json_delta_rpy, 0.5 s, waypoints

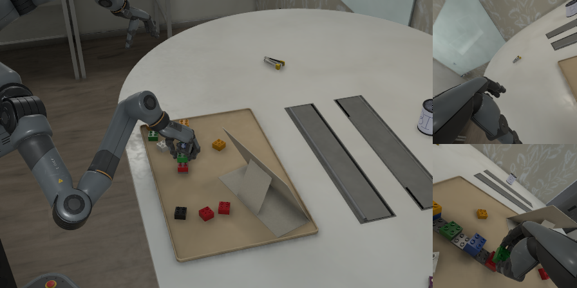R 415 -461 1129, -1 -1 -100, 69 -72 0, 25, tips 17 26 123, 25 67 125, 6 68 124, -13 40 58. L 601 -83 1312, 0 0 -100, -100 0 0, 96, tips 17 13 122, 29 -106 123, 6 -107 125, -18 -107 121. Camera -499 -1458 2225, 57 54 -62, 68 -73 0

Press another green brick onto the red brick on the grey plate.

{"right": {"position": {"x": 0.4, "y": 0.2, "z": -4.7}, "rotation": {"roll": 0.1, "pitch": 0.1, "yaw": 0.1}, "grip": 0.11, "thumb": {"thumb_x": 5.2, "thumb_y": 36.7, "thumb_z": -15.8}, "index": {"index_x": -2.0, "index_y": -21.3, "index_z": -7.1}, "middle": {"middle_x": 0.0, "middle_y": -18.0, "middle_z": -8.0}, "ring": {"ring_x": -0.1, "ring_y": 2.8, "ring_z": -2.2}}, "left": {"position": {"x": -0.1, "y": -0.1, "z": 0.0}, "rotation": {"roll": 0.0, "pitch": 0.0, "yaw": -0.1}}}
